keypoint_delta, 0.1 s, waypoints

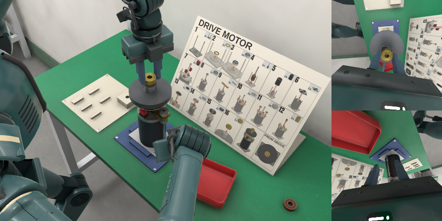R 15 670 501, -16 82 55, -96 0 -27, 44. L -40 533 622, 1 100 0, 88 -1 48, 31. Base. Camera 1587, 0 73 69, 100 0 0

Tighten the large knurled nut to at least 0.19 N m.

R500501499499499503499499503 L500500500472500485526499515 B500500500
